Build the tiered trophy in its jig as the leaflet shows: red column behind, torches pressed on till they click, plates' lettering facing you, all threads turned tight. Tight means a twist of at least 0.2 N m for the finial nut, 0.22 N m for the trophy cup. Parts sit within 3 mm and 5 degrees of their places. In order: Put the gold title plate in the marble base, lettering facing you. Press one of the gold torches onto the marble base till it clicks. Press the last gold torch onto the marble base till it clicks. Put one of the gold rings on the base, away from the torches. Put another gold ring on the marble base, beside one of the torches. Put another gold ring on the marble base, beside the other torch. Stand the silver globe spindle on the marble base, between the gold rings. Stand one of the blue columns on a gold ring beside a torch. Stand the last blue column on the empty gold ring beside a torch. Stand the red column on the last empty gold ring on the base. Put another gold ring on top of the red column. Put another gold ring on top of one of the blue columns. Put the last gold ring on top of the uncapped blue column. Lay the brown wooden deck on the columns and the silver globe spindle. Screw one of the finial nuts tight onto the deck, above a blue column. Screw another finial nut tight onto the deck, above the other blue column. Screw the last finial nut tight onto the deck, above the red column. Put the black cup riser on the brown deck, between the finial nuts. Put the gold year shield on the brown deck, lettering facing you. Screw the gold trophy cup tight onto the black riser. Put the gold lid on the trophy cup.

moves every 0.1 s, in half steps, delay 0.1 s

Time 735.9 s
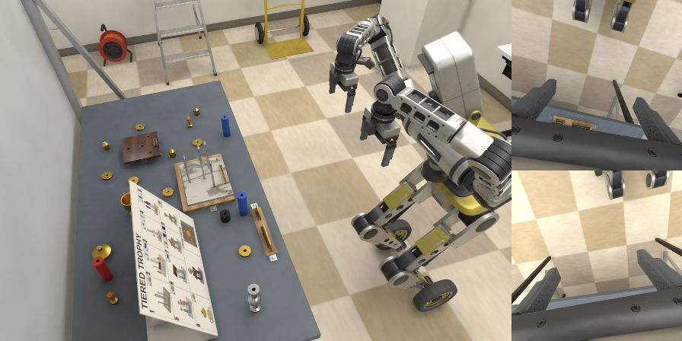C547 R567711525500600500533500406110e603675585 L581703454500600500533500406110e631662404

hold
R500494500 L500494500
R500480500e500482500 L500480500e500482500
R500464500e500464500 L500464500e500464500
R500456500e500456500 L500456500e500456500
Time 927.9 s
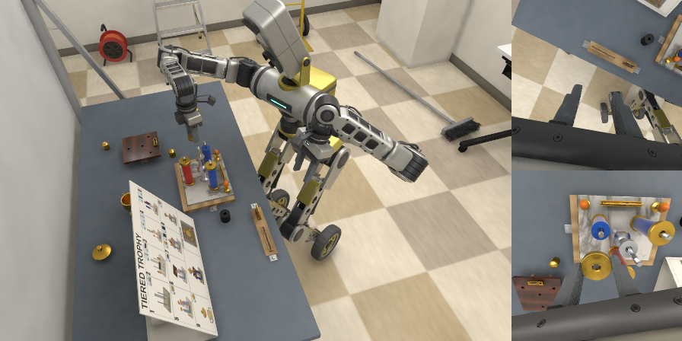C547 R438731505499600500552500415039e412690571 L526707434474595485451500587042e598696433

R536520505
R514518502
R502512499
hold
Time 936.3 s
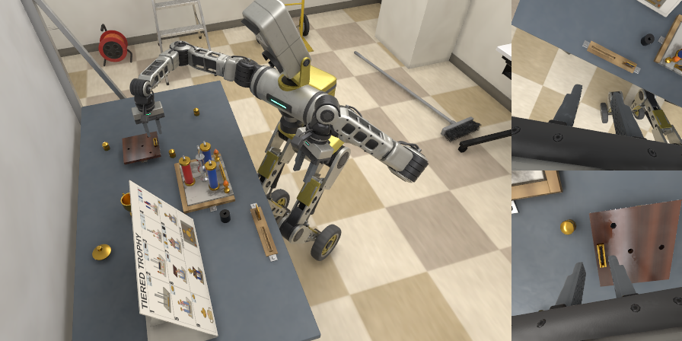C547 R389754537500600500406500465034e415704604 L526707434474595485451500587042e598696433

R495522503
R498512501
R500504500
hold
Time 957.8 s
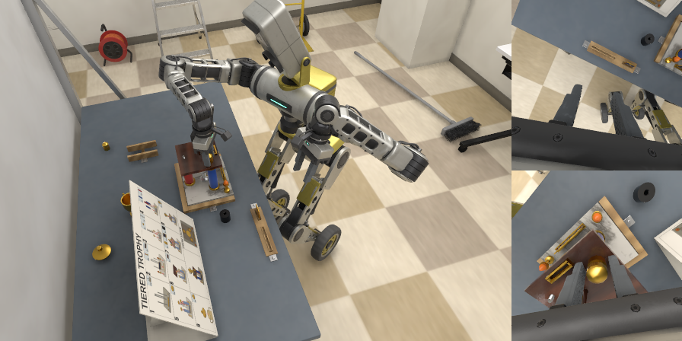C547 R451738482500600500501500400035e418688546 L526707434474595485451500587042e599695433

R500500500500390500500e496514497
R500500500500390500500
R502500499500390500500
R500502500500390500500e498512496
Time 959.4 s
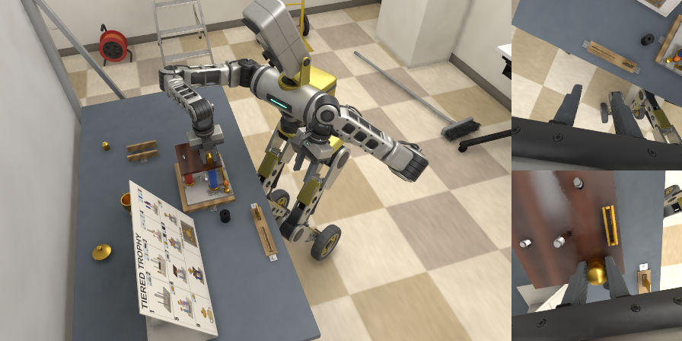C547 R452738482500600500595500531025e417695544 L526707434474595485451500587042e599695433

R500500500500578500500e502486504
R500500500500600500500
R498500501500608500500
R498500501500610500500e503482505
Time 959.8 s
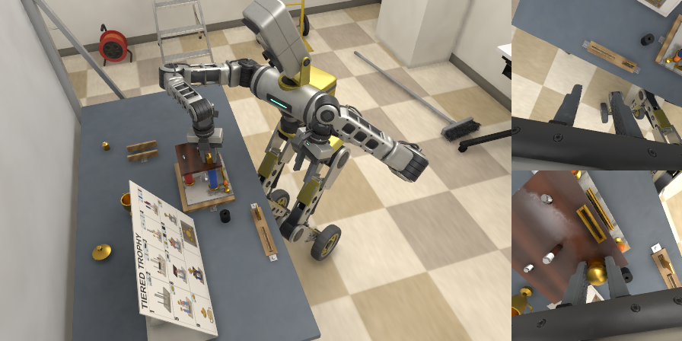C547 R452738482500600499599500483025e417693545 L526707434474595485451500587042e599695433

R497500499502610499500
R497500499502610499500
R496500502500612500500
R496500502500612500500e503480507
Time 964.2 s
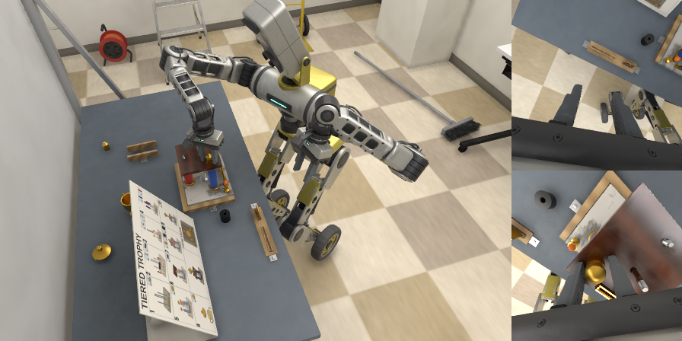C547 R451738482500600500403500523034e421678548 L526707434474595485451500587042e599695433

R500500500500390500500
R500502500500390500500
R500502500500390500500
R500500500500390500500e496514497
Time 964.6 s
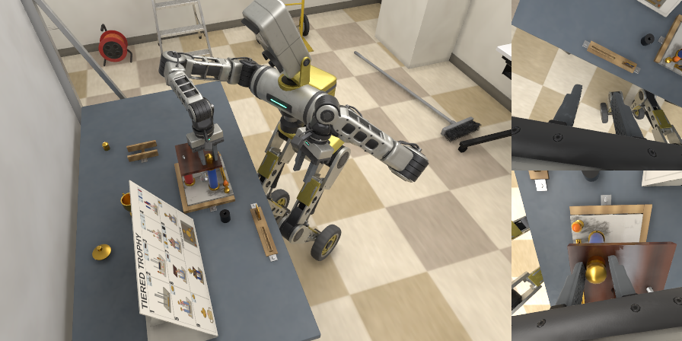C547 R451738482500600500424500435034e419684547 L526707434474595485451500587042e599695433

R500500500498390501500
R500498500498390501500
R500500500500390500500
R500500500500390500500
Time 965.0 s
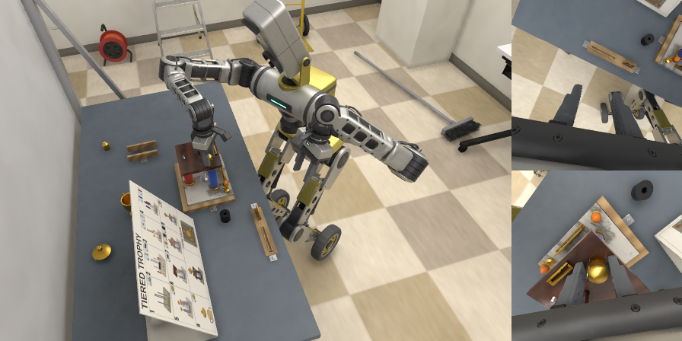C547 R451738482500600499486499401034e418687546 L526707434474595485451500587042e598696433

R500500500500390500500e497512495
R500500500501390502500
R500500500501388502500
R502502499500388500500
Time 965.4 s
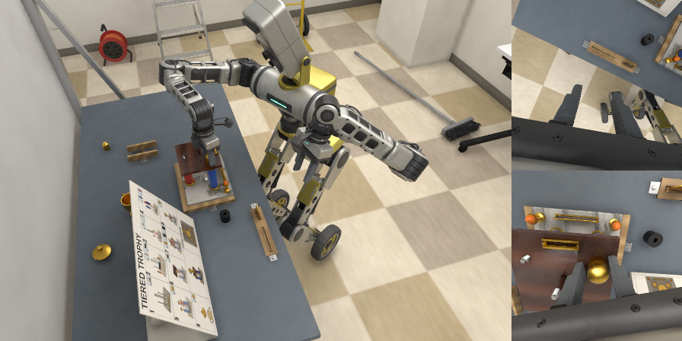C547 R451738482500600500564500424034e417690545 L526707434474595485451500587042e599695433

R500502500500390500500e497512499
R500500500500392500500
R500500500500394500500
R500500500500404500500
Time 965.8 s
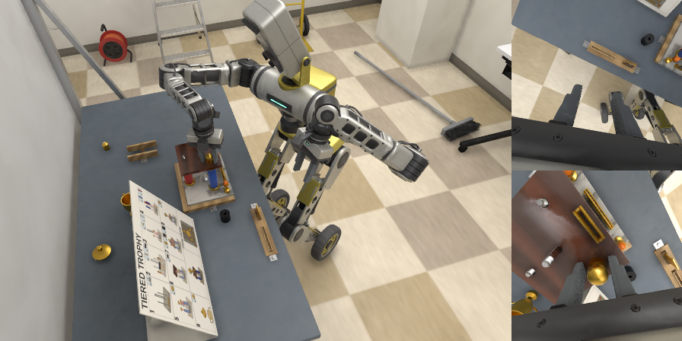C547 R451738482500600500600500496034e417693545 L526707434474595485451500587042e599695433

R500500500500444500500
R500500500500482500500
hold
R500500500500500500466
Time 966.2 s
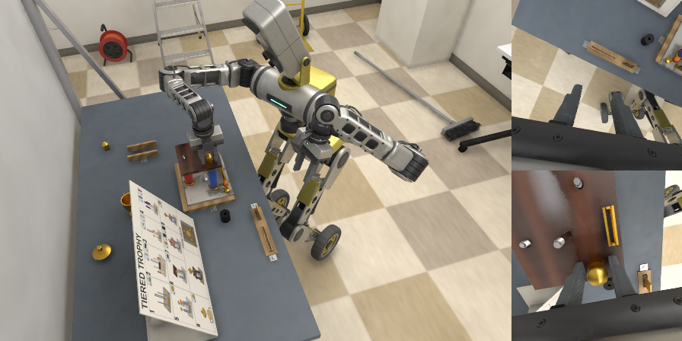C547 R451738482500600500595500531034e416696544 L526707434474595485451500587042e599695433

hold
hold
hold
R500500500500510500500
R500500500500548500500
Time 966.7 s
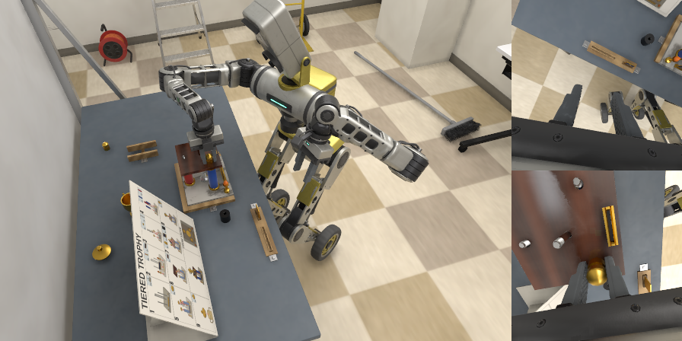C547 R452738482501600500595500530024e416696544 L526707434474595485451500587042e599695433

R500500500500586500500e502486504
R500500500500604500500
R498500501500610500500
R497500499500610500500e503482505
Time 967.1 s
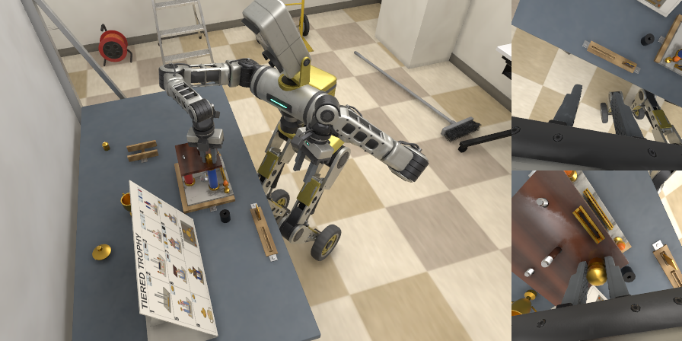C547 R452738482500600500597500477024e417693545 L526707434474595485451500587042e599695433

R497500499500610500500
R497500499500612500500
R496500502500612500500
R496500502500610500500e504480505
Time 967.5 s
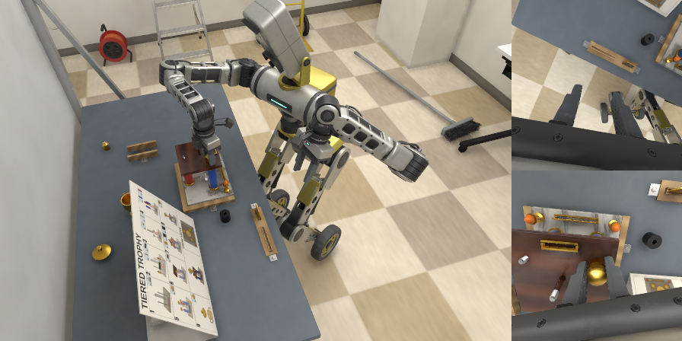C547 R452738482500600499548500412024e417690545 L526707434474595485451500587042e599695433

R496500502502610499500
R496500502500610500500
R496500502500612500500
R497500504500612500500e505478506
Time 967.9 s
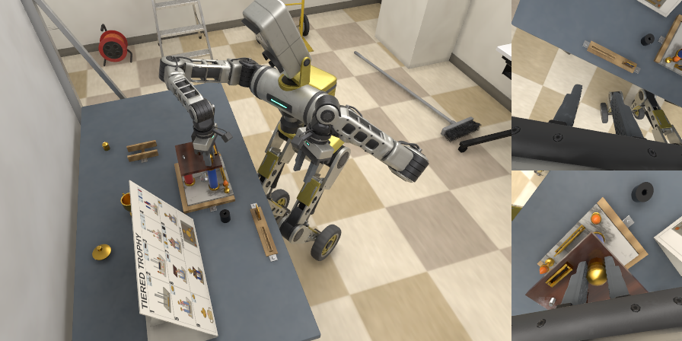C547 R452738481500600499468499405024e418686546 L526707434474595485451500587042e599695433

R495500504500610500500
R497500504500610500500
R498500505502610499500
R498500505502610499500e508476507
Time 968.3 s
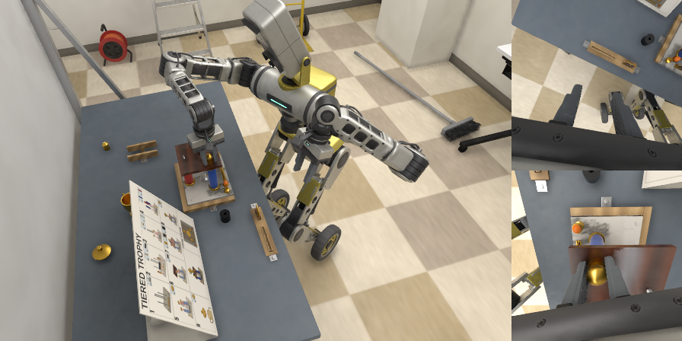C547 R452738481500600499408500461024e420682546 L526707434474595485451500587042e599695433

R498500505501610497500
R498500505501610497500
R500500504501610497500
R500500504501612497500e513474505
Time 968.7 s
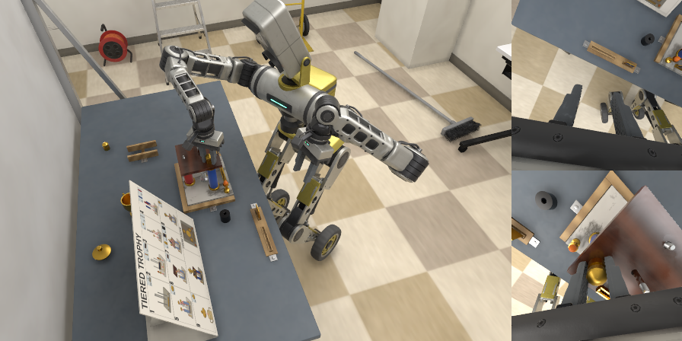C547 R451738481500600499414500551024e422677547 L526707434474595485451500587042e599695433

R500500504501612497500
R500500504499610498500
R502500504499610498500
R502500504499610498500
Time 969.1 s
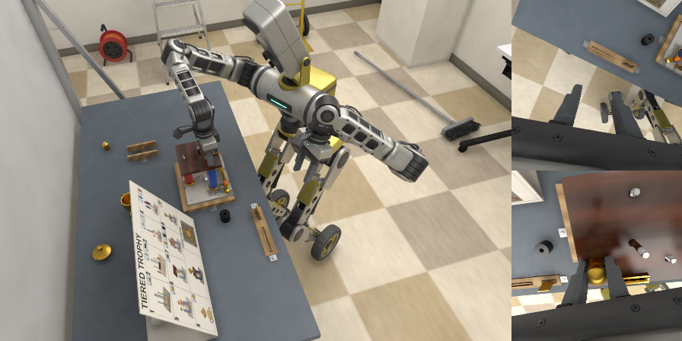C547 R451738481500600500471500596024e425672548 L526707434474595485451500587042e599695433

R502500504499610498500e521470503
R501500502500606500500
R501500502500594500500
R501500502500556500500
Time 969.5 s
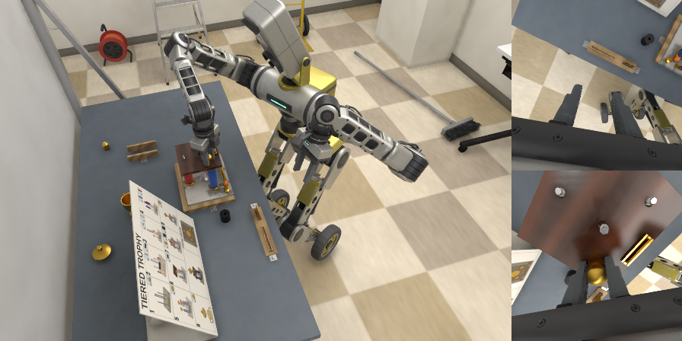C547 R451738482500600500558500582024e430665548 L526707434474595485451500587042e598696433

R501500502500518500500
hold
R500500500500500500500
R500500500500500500510
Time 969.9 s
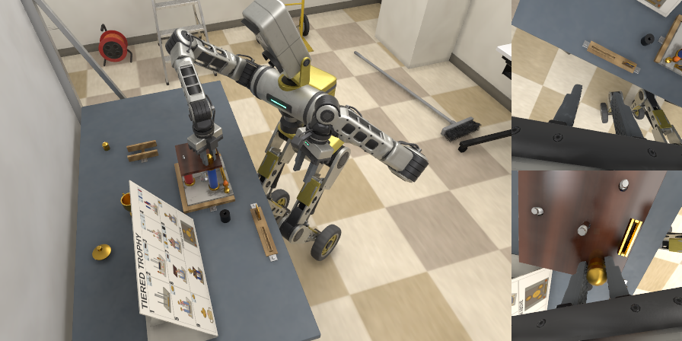C547 R451738482500600500570500571024e430664548 L526707434474595485451500587042e598696433

hold
hold
hold
R500500500500490500500
R500500500500452500500
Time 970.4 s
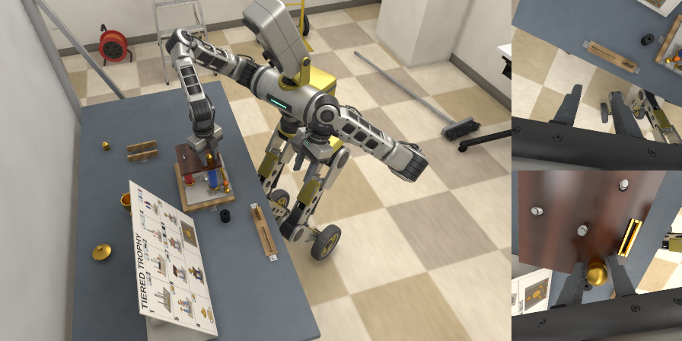C547 R451738482500600500569500572034e430665548 L526707434474595485451500587042e599696433

R500500500500414500500
R500500500500396500500
R500500500500392500500
R500500500500390500500
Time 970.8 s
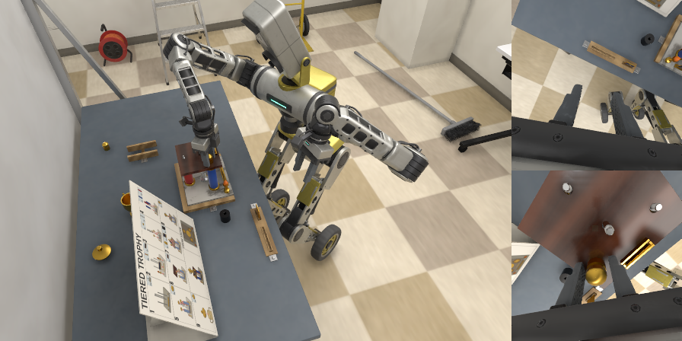C547 R451738482500600500513500599034e426670548 L526707434474595485451500587042e599696433

R500500500500390500500e486522498
R500500500500390500500
R500500500498390501500
R500502500500390500500
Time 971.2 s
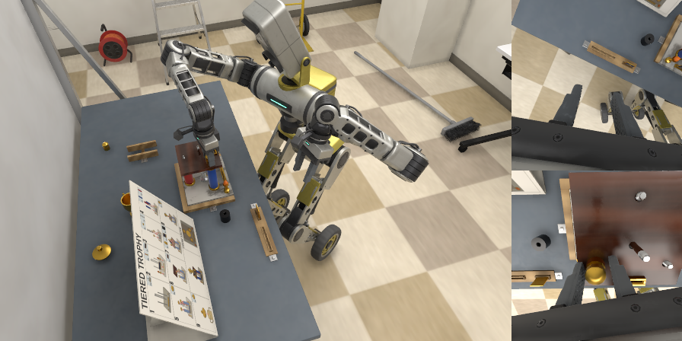C547 R451738482500600500443500582034e423674548 L526707434474595485451500587042e599695433

R500500500500390500500e490520498
R500500500500390500500
R500500500500390500500
R500500500500390500500
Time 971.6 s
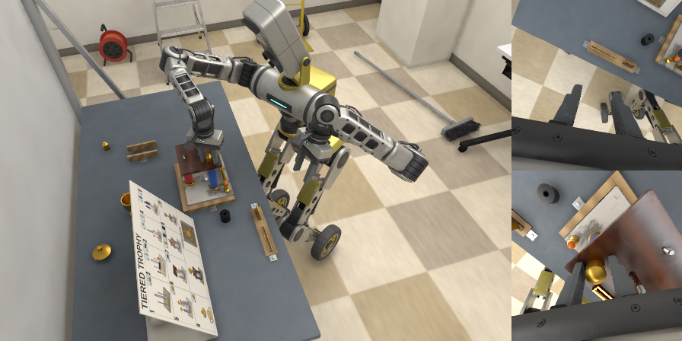C547 R451738482500600500400500503034e420681547 L526707434474595485451500587042e599695433

R500500500500390500500e493516499
R500500500500390500500
R500500500500390500500
R500502500500390500500
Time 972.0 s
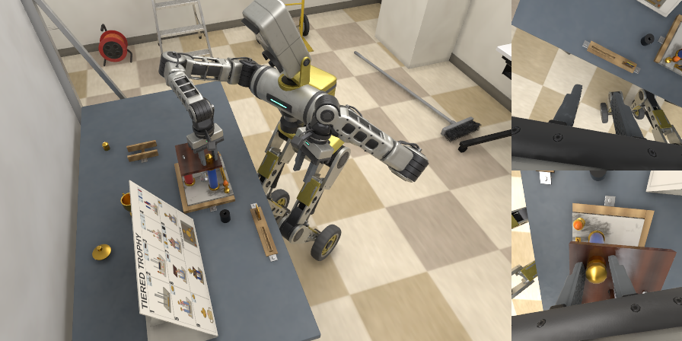C547 R451738482500600500424500435034e419684546 L526707434474595485451500587042e599695433

R500500500500390500500
R500500500500390500500e496514497
R500500500500390500500
R500500500500390500500
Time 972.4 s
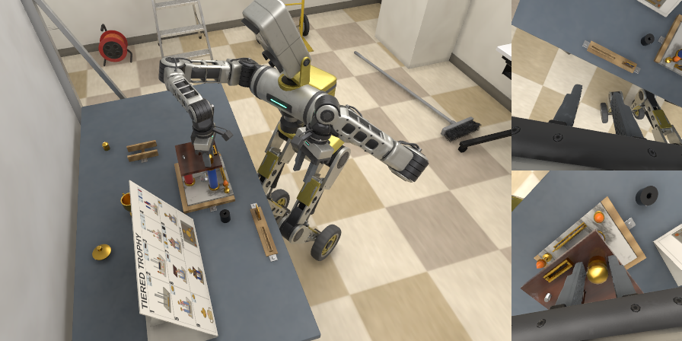C547 R451738482500600500507500400034e418689546 L526707434474595485451500587042e599695433

R500500500500390500500
R500500500500390500500e497512499
R500500500500390500500
R500500500500390500500
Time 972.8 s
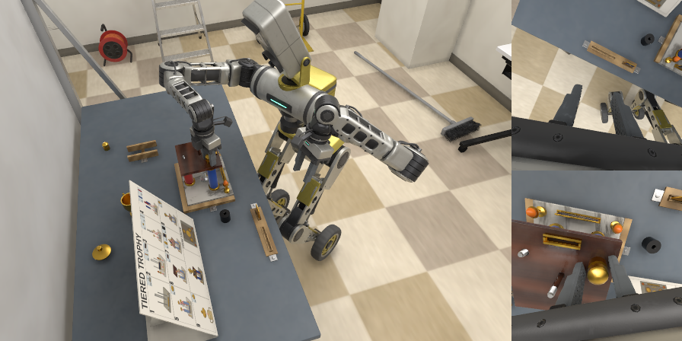C547 R451738482500600500579500438034e417692545 L526707434474595485451500587042e598696433

R500500500500390500500
R500500500500392500500e499506498
R502500499500404500500
R500500500500444500500
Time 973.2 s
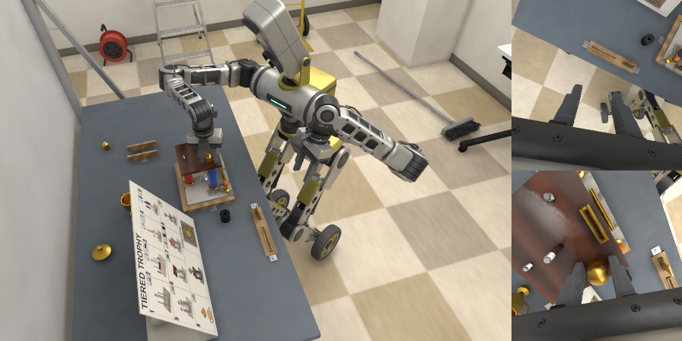C547 R451738482501600500600499506034e417695544 L526707434474595485451500587042e598696433

R500502500
R500500500498498501500
R500500500498500501466
hold
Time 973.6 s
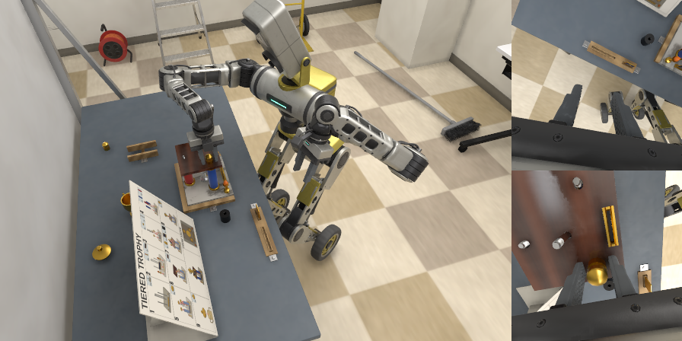C547 R452739482500600499595500531034e416695544 L526707434474595485451500587042e599696433

hold
hold
R500500500500510500500
R500500500502548499500
